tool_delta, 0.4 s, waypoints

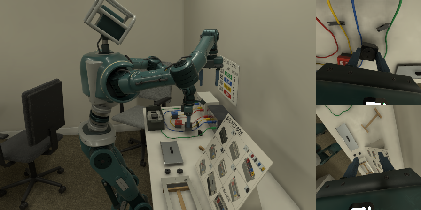R 221 333 1203, 0 100 0, 99 0 -12, 58. L 164 666 1511, -1 100 -1, -17 -1 -99, 44. Base. Camera 728, -1 34 94, 100 3 0

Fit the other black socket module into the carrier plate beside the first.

R500500500 L463473434500500521490
